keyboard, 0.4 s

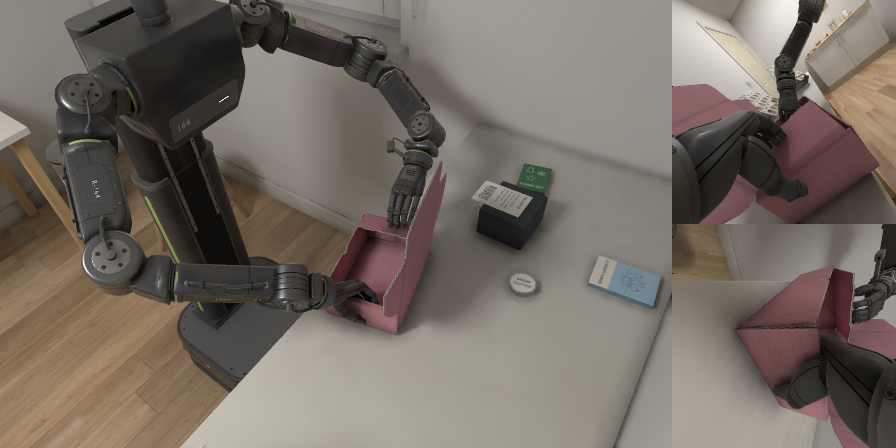R -23 843 569, 49 80 -33, 48 7 88, 4, tips 10 31 103, 20 47 103, 3 48 103, -10 50 101, -23 48 91. L 65 772 776, -16 92 -36, 38 39 84, 60, tips 13 -3 104, 17 -76 105, 3 -75 105, -10 -76 102, -23 -78 91. Base. Camera 1665, -7 71 70, 100 9 0

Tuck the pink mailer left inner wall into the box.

R> x4 L> a3 f11 s8 i3 l2 z3 thumb 0 1 0 index 0 -1 1 middle 0 -2 1 ring 0 -1 0 little 0 -2 0
